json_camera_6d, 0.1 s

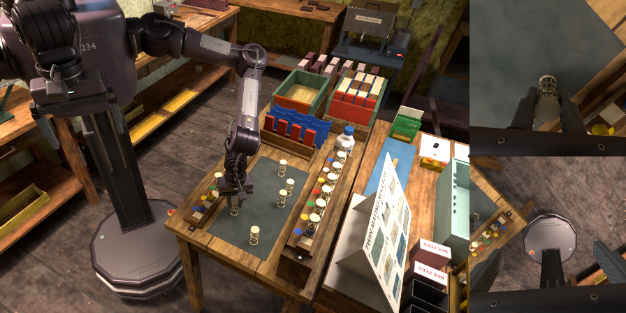R -292 -45 589, -2 74 68, -90 28 -33, 110. L 0 164 1023, -2 73 68, -99 8 -11, 26. Base. Camera 864, 2 -74 -68
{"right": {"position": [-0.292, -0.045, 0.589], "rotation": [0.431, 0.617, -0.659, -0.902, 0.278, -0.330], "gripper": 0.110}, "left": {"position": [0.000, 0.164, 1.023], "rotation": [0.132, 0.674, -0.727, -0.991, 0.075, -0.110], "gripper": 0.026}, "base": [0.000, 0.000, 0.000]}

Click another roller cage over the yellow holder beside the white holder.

{"right": {"position": [-0.292, -0.045, 0.588], "rotation": [0.431, 0.617, -0.659, -0.902, 0.278, -0.331], "gripper": 0.110}, "left": {"position": [-0.017, 0.151, 1.009], "rotation": [0.163, 0.670, -0.724, -0.986, 0.098, -0.131], "gripper": 0.017}, "base": [0.000, 0.000, 0.000]}
